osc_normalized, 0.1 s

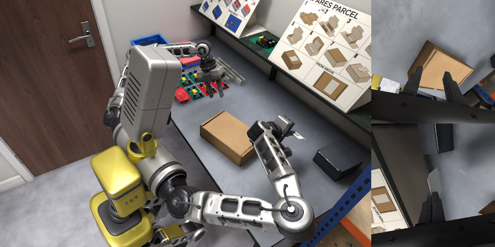R 529 -237 175, 86 -9 -50, -50 5 -87, 0. L 472 111 164, 3 -42 -91, 40 -82 40, 41. Base. Camera -149 -515 876, 41 57 -71, 80 -60 -3

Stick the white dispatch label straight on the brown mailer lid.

[-0.065, 0.128, -0.002, 0.000, -0.002, 0.036, 1.00, 0.000, 0.000, 0.000, 0.000, 0.000, 0.000, 0.26, 0.000, 0.000, 0.000]
